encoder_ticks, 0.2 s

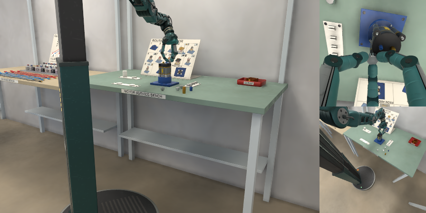R joints -45 54 31 -35 -106 -62, 490 322 1002, 0 0 -100, -23 97 0, 16, tips 0 -18 151, 15 8 151, -13 8 151. Torso joints 826. Base. Camera -227 -1204 1166, 38 89 -26, 92 -39 0
1538,2665,2402,1651,843,1340,16,0,-18,151,15,8,151,-13,8,151,826,0,0,2048

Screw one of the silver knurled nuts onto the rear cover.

1537,2662,2418,1650,832,1334,17,0,-19,151,15,8,151,-14,7,151,826,0,0,2048
